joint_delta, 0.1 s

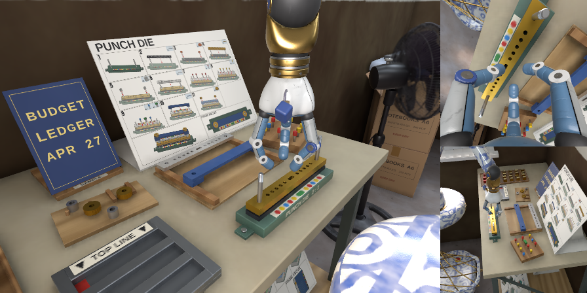R joints -27 28 -47 126 32 41 -44, 399 -79 882, -4 1 -100, 100 2 -4, 34, tips 0 -24 146, 21 12 147, -23 14 147. Torso joints 519. Base. Camera 158 301 1126, 65 -61 -44, -69 -72 -2

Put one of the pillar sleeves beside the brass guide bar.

R456507508473498514556494t500501500i497498499m503498499 B500500500
